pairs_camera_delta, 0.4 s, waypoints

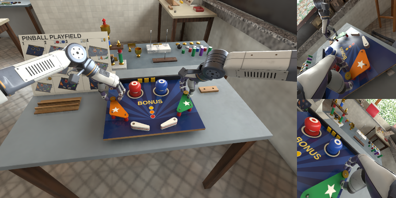R 172 -30 666, 0 74 67, -25 -65 72, 34, tips 15 22 124, 24 71 125, 7 71 126, -10 40 66, -22 39 59. L -156 -5 637, -1 72 69, -100 6 -7, 35, tips 15 -22 124, 23 -72 125, 7 -72 125, -10 -40 66, -21 -39 60. Base. Head -7 44. Camera 1330, 0 -72 -69

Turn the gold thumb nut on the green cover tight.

R: position x=+0 y=-1 z=+1 rotation rx=+0.7 ry=-24.7 rz=-22.3 grip=-1 thumb thumb_x=+0 thumb_y=+0 thumb_z=+0 index index_x=+0 index_y=+1 index_z=+0 middle middle_x=+0 middle_y=+0 middle_z=+0 ring ring_x=+0 ring_y=+0 ring_z=-1 little little_x=+0 little_y=+0 little_z=+0 | L: position x=-1 y=+0 z=+0 rotation rx=+0.3 ry=-20.8 rz=-20.8 thumb thumb_x=+0 thumb_y=+0 thumb_z=+0 index index_x=+0 index_y=-1 index_z=+0 ring ring_x=+0 ring_y=+0 ring_z=+0 little little_x=+0 little_y=+0 little_z=+0 | head pan=-0.1 tilt=+0.0
